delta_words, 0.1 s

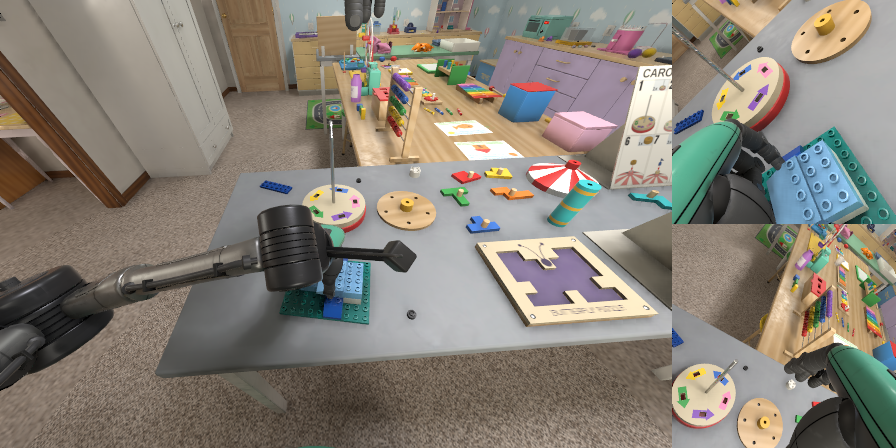R 20 9 329, 0 100 0, 8 0 100, 96, tips 15 -12 123, 21 106 124, 4 106 125, -13 107 122, -28 104 102. L -13 354 234, 3 100 0, -12 0 -99, 39, tips 15 -10 124, 15 -81 125, 6 -45 62, -10 -42 56, -22 -42 51. Base. Head 5 28. Camera 404, -2 70 71, 100 2 0

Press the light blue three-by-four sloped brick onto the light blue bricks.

R right 0 L down 10 tipaway 0 close 15t503465493i504534492m500500500r500500500l501501501 B500500500
